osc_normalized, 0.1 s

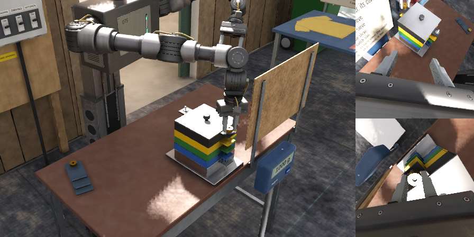R 665 -94 227, -1 0 -100, -64 -77 1, 29. L 487 210 399, 20 -67 -71, -96 -28 0, 71. Base. Camera 1163 -1184 1049, -47 69 -55, 82 57 1

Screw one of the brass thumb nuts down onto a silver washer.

[0.000, 0.000, 0.000, 0.000, 0.000, 0.000, 0.57, 0.000, 0.000, 0.000, 0.000, 0.000, 0.000, -0.29, 0.000, 0.000, 0.000]
